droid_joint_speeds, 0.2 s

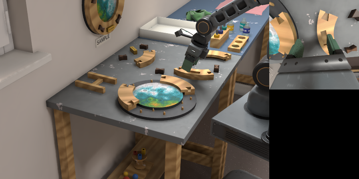R joints -11 -10 138 2 33 -6, 379 69 75, 31 9 -95, 27 -96 0, 71. Torso joints 374. Base. Camera -475 1318 749, 60 -64 -47, -73 -68 -1

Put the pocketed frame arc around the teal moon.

[0.53, 0.06, 0.00, 0.50, 0.02, -1.29, 0.25, 0.000, 0.000, 0.000, 0.00]
